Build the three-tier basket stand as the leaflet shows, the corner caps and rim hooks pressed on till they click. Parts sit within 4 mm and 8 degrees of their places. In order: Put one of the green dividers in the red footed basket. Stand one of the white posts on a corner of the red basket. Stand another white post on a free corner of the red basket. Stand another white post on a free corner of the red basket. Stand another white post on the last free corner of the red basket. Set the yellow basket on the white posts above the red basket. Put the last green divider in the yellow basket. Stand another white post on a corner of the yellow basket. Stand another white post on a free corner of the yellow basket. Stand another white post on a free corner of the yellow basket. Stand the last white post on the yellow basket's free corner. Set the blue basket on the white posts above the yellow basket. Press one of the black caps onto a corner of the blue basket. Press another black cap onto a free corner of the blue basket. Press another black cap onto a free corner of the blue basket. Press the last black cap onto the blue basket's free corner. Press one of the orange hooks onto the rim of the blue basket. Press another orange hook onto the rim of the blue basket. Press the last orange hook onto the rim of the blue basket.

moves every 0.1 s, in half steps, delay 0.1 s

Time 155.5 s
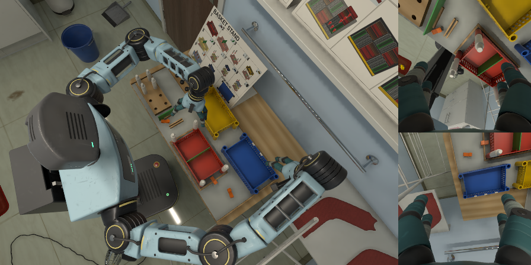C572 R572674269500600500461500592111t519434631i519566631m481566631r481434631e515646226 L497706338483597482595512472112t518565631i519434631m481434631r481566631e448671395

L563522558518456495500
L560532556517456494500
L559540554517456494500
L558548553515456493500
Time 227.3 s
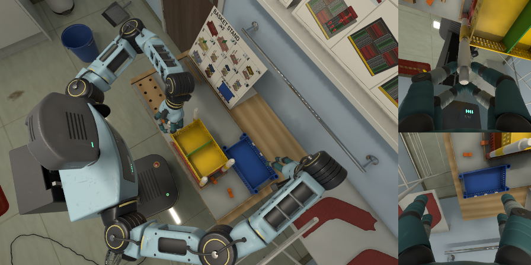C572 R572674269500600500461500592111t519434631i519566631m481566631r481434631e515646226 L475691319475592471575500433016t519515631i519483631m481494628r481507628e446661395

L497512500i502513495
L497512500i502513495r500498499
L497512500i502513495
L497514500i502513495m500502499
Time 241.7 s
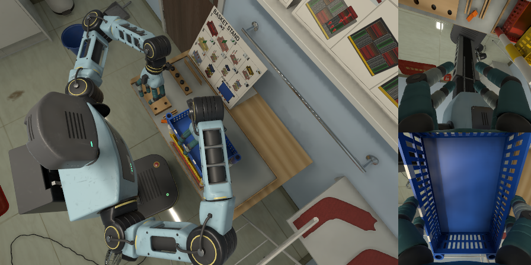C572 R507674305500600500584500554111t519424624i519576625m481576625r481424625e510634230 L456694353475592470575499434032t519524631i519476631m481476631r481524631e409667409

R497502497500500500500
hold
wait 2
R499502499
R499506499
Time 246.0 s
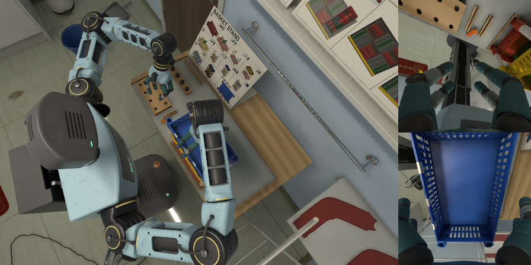C572 R508676304499600500584500555111t519414619i519586619m481587618r481414619e511636229 L464703362481593469586501449034t519525631i519475631m481475631r481525631e407669409

R554452416e493502438 L548552551507454496500
R561456403e490504432 L548550549507454496500
R563458400e483500434 L543550547507454496500
R562460401e476494435 L542550549504452496500
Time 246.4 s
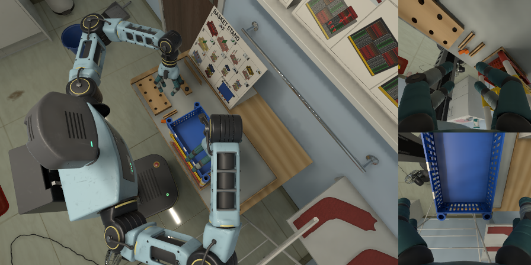C572 R517667290499600501584500554111t519414619i519586619m481587618r481414619e510636218 L473712372491594468597501475034t519525631i519475631m481475631r481525631e405672409

R562460401e471488441 L542552549503452497500
R562460401e475494448 L542552549501452496500
R563462400e479500455 L540556547501454496500
R563464400e478498462 L540558547500454497500
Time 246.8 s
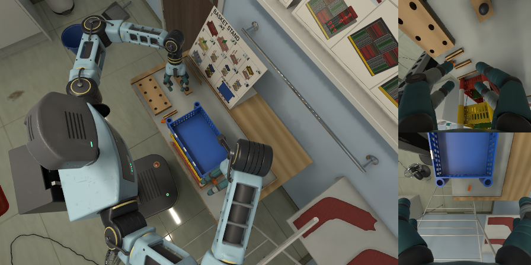C572 R529660272499600501584500555111t519414619i519586619m481587618r481414619e505636207 L481722381501595468600500505034t519525631i519475631m481475631r481525631e405674409

R561470403e480496469 L539562546499454496500
R554474413e481492476 L539568546496452496500
R543482430e484492485 L535580545496452496500
R530490451e487492490 L532588539494454497500
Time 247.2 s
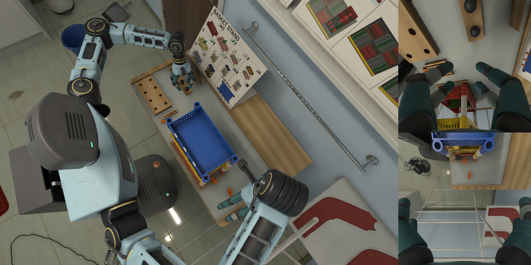C572 R540655256499600501584500555111t519414619i519586619m481587618r481414619e501635200 L489734389511594468595500533034t519525631i519475631m481474631r481525631e406676409

R516496471 L522594529494462497500
R507498487 L513590518496470496500
L504576507
L500554500
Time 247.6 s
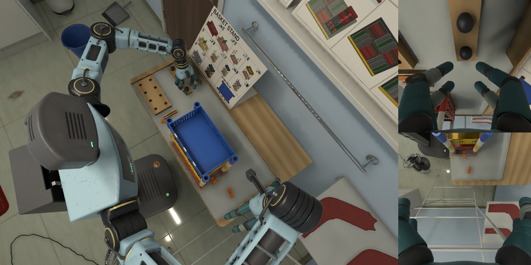C572 R543654251499600501584500555111t519414619i519586619m481587618r481414619e499635199 L493750395519593468585501553034t519525631i519475631m481474631r481525631e408681409

L499530499
hold
L499502499
hold
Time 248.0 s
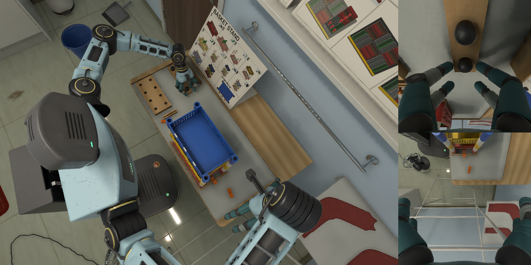C572 R543654251499600500584500554111t519414619i519586619m481587618r481414619e499634199 L493756395521593468584500554034t519525631i519475631m481474631r481525631e409683408

hold
Lt500489500i500512500m500512500r500488500
Lt500494499i500510498m500509498r500491498
Lt500497500i500504500m500504500r500497500
Li500501500m500505500r500495500
Lm500503501r500497501
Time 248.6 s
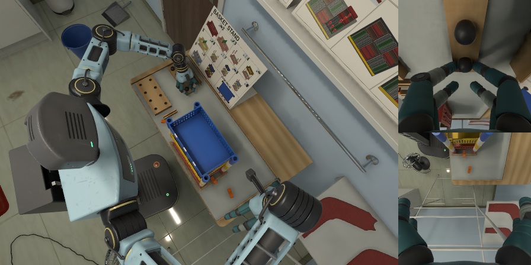C572 R543654251499600500584500554111t519414619i519586619m481587618r481414619e499634199 L493756395521593468584500554022t519519631i519482631m481482630r481517630e409683408

Li500501500
Lt500493498i500511497m500509497r500491497
Lt500483493i500525489m500522489r500479489
Lt500475488i500535479m500532480r500469480
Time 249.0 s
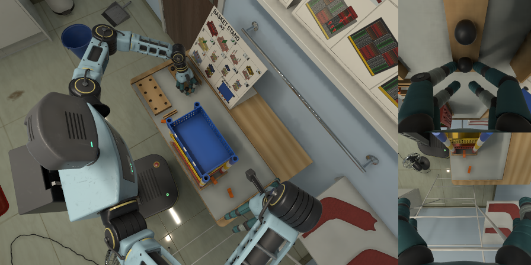C572 R543654251499600500584500554111t519414619i519586619m481587618r481414619e499634199 L493756395521593468584500554022t519520631i519482631m481486631r481514631e409683408

Li500537478
L499488499t500475488m500522485r500478485
L499472499m500522485
L501440493500498500500
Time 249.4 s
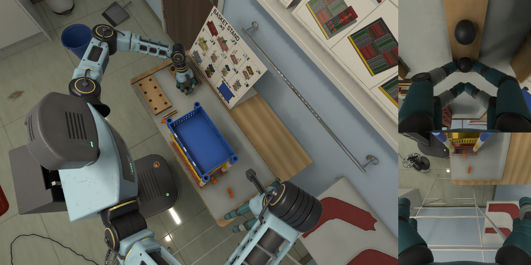C572 R543654251499600500584500554111t519414619i519586619m481587618r481414619e499634199 L493756395520593468584500554021t519519631i519482631m481495627r481505626e409683408

L504406484
L512392467t500480491i500533481m500520487r500480487
L525388451
L538394437500498500500e538474501
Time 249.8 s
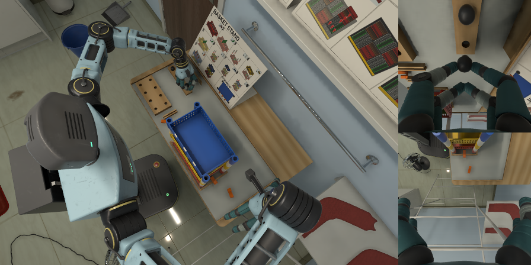C572 R543654251500600500584500554111t519414619i519586619m481587618r481414619e499634199 L494742392521593469584499555016t519516629i519483631m481495627r481505626e407679409

L547400428500496500500
L552404423500494500500
L555408420499494501500
L559412418499494501500
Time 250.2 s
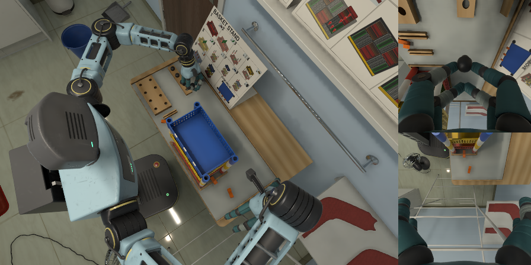C572 R543654251499600500584500554111t519414619i519586619m481587618r481414619e499635199 L503724380522593470582499557016t519516629i519483631m481495627r481505626e415675409

L564414417500492500500t500485494i500527486m500514492r500486492
L565416415500492500500t500488495i500523489m500510494r500490495
L565418415500492500500t500492497i500516493m500504498r500496498
L564420414499492499500
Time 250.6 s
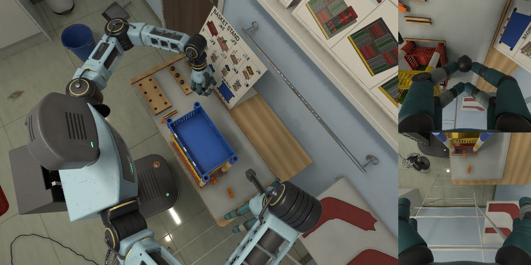C572 R543654251500600500584500554111t519414619i519586619m481587618r481414619e499635199 L514708366522593471580500560017t519516630i519483631m481495627r481505627e430671405

L562422413500492497500t500490497i500518492m500507497r500493497
L561424408500490497500t500487496i500522490m500511495r500489495
L558426406500490497500t500484494i500526487m500514492r500486492
L553428401500490497500t500482492i500529485m500517490r500483490
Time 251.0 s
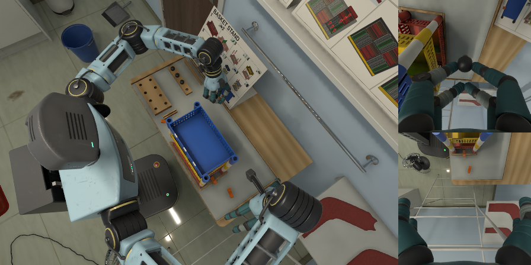C572 R543654251500600500584500554111t519414619i519586619m481587618r481414619e499635199 L526694350523593472576500564018t519517630i519483631m481494627r481506627e446664396

L549432397500492497500t500480491i500531483m500520488r500481488
L543436392500492497500t500479490i500534480m500522486r500478486
L536440388499492499500r500479486
L528446385499492499500m500521486
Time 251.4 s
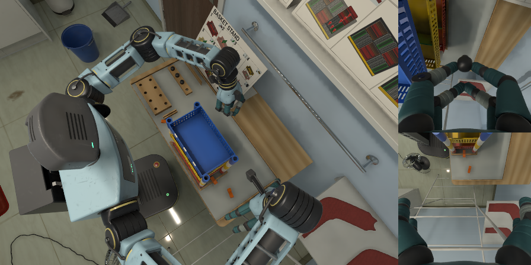C572 R543654251499600500584500554111t519414619i519586619m481587618r481414619e499635199 L536681331525593473573500568017t519516630i519484631m481495627r481505627e459656381

L519454379500492497500
L512462375500492497500
L503470373500492497500
L496478377
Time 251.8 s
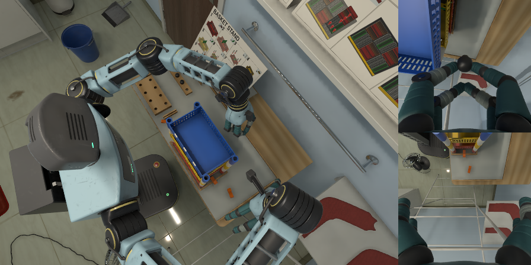C572 R543654251499600500584500554111t519414619i519586619m481587618r481414619e499635199 L540674312526593474570501571016t519516629i519484631m481495627r481505627e466649363

L490488390500494497500
L489500414
L489514445
L491516475t500485494i500527487m500514492r500486492
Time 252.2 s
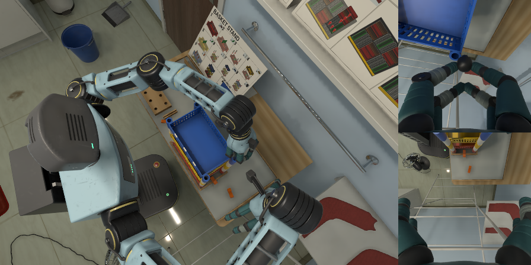C572 R543654250499600500584500554111t519414619i519586619m481587618r481414619e499634199 L540670289527593476567500574016t519516629i519484631m481495627r481505627e469646348

L493512493t500491497i500518492m500506497r500494497
Lt500492498i500516494m500504498r500496498
L496500501497500500500
hold
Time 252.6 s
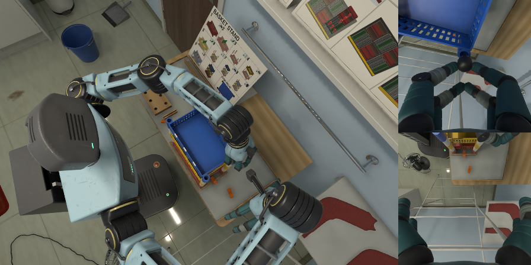C572 R543654251499600500584500554111t519414619i519586619m481587618r481414619e499634199 L539673285528593476567500575018t519517630i519483631m481494627r481506627e469646347

hold
L496500501
L494504500499500501500
L494508500
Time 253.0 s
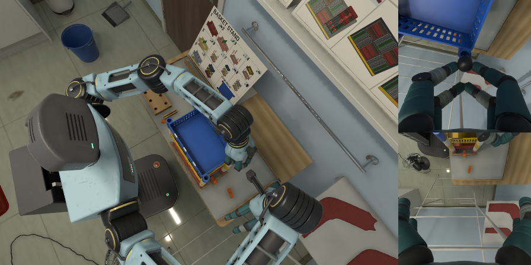C572 R543654250499600500584500554111t519414619i519586619m481587618r481414619e499635199 L539673285528593475567501575018t519517630i519484631m481494627r481506627e469647347

L496510499i500515494r500496498
L497510500
L496512501
L496512501
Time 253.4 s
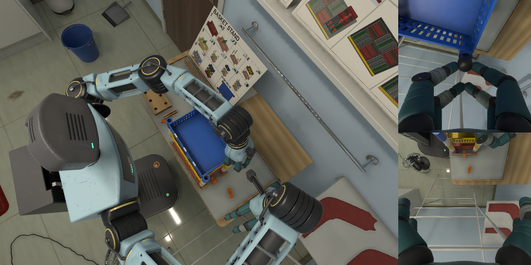C572 R543654251499600500584500554111t519414619i519586619m481587618r481414619e499634199 L539675285527593474567501575018t519517630i519484631m481494627r481506627e470648347

L497512503
L497512503499500501500
L496512501
L496512501
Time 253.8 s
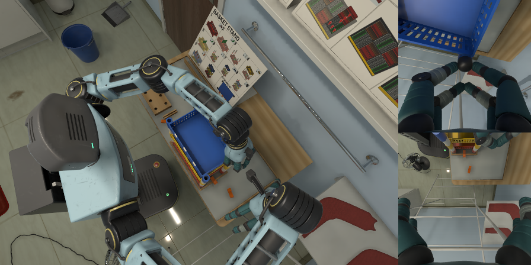C572 R543654251499600500584500554111t519414619i519586619m481587618r481414619e499635199 L539677285527593474567502575018t519517630i519484631m481494627r481506627e470649348

L496514501t500490496i500516493m500506497r500494497
L496516501t500487495i500519492m500509496r500491496
Lt500485493i500523489m500513493r500487493
L499498501t500482492i500527487m500517490r500483490
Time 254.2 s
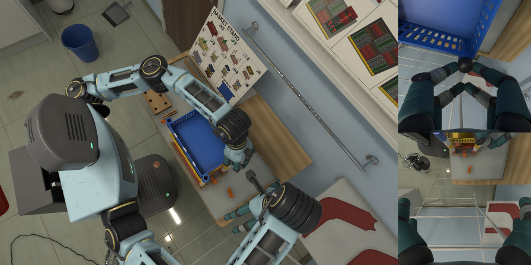C572 R543654250499600500584500554111t519414619i519586619m481587618r481414619e499634199 L539678285526593474567502575017t519517630i519484630m481494627r481506627e470649349

hold
hold
hold
hold
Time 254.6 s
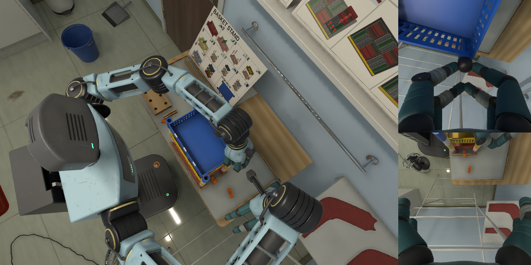C572 R543654251499600500584500554111t519414619i519586619m481587618r481414619e499635199 L539678285526593474567502575017t518517629i519484630m481495627r481505627e470649348

hold
L496500501t500491497i500514495m500508496r500492496
Lt500499500i500499500m500501500r500501500
Lt500502500i500498500m500498500r500502500
Lt500504500i500496500m500496500r500504500
Lt500507500i500495500m500488501r500510501
Lt500508501i500494500m500486503r500513503
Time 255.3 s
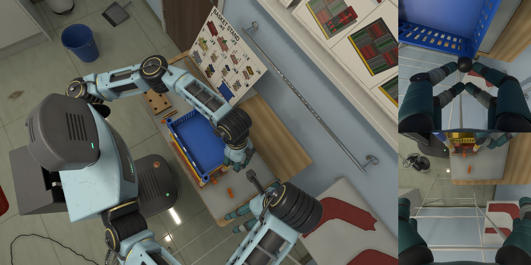C572 R543654251499600500584500554111t519414619i519586619m481587618r481414619e499635199 L539678285526593474567502575022t518519630i519481631m481493627r481508627e470649348

Lt500504501m500487503r500512503
Lt500500501m500491502r500509502
L496488501m500495501r500506501
L496472501m500497501r500504501
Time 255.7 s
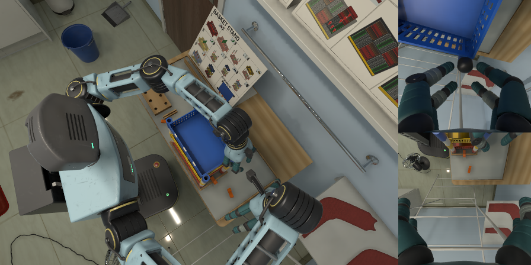C572 R543654251499600500584500554111t519414619i519586619m481587618r481414619e499634199 L539678285526593474567502575034t518525631i519476631m481479630r481521630e470649349

L496458513t500500501m500498501
L496458533t500501500
L495468565m500499500
L495482601
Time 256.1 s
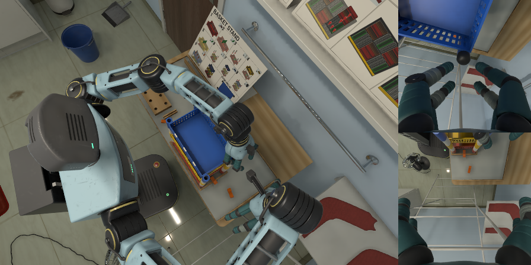C572 R543654250499600500584500554111t519414619i519586619m481587618r481414619e499634199 L539672287526593474567502574033t518525631i519475631m481476631r481524631e469647348

L491498625
L490510635
L484520635
L480526630
